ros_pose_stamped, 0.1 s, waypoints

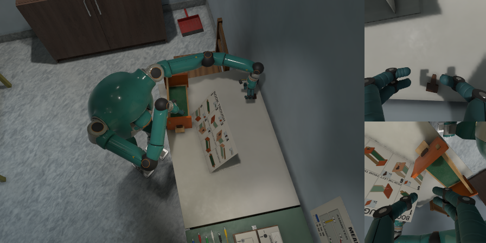R 298 158 283, 0 46 -89, -100 0 0, 29, tips 0 -24 145, 12 22 146, -12 23 147. L 509 580 96, -6 -21 -98, -69 72 -11, 52, tips 0 35 132, 12 -34 133, -12 -34 133. Base. Camera 885 -412 1827, -30 30 -90, 79 62 -6
right_pose: {position: {x: 0.2975, y: 0.1581, z: 0.2833}, orientation: {x: -0.687, y: 0.687, z: 0.166, w: 0.169}}
right_gripper: {position: 0.0293}
right_thumb: {thumb_x: 0.0000, thumb_y: -0.0237, thumb_z: 0.1449}
right_index: {index_x: 0.0115, index_y: 0.0224, index_z: 0.1462}
right_middle: {middle_x: -0.0115, middle_y: 0.0231, middle_z: 0.1469}
left_pose: {position: {x: 0.5088, y: 0.5795, z: 0.0957}, orientation: {x: 0.365, y: -0.925, z: 0.087, w: 0.065}}
left_gripper: {position: 0.0520}
left_thumb: {thumb_x: 0.0000, thumb_y: 0.0352, thumb_z: 0.1321}
left_index: {index_x: 0.0115, index_y: -0.0341, index_z: 0.1332}
left_middle: {middle_x: -0.0115, middle_y: -0.0338, middle_z: 0.1332}
base: {forward: 0.0000, left: 0.0000, turn_left: 0.000}

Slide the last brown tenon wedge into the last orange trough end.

right_pose: {position: {x: 0.2979, y: 0.1597, z: 0.2867}, orientation: {x: -0.687, y: 0.687, z: 0.167, w: 0.169}}
right_gripper: {position: 0.0291}
right_thumb: {thumb_x: 0.0000, thumb_y: -0.0238, thumb_z: 0.1449}
right_index: {index_x: 0.0115, index_y: 0.0225, index_z: 0.1461}
right_middle: {middle_x: -0.0115, middle_y: 0.0230, middle_z: 0.1470}
left_pose: {position: {x: 0.5168, y: 0.6018, z: 0.0826}, orientation: {x: 0.351, y: -0.935, z: 0.047, w: 0.025}}
left_gripper: {position: 0.0530}
left_thumb: {thumb_x: 0.0000, thumb_y: 0.0352, thumb_z: 0.1320}
left_index: {index_x: 0.0115, index_y: -0.0343, index_z: 0.1333}
left_middle: {middle_x: -0.0115, middle_y: -0.0339, middle_z: 0.1331}
base: {forward: 0.0001, left: 0.0000, turn_left: -0.001}
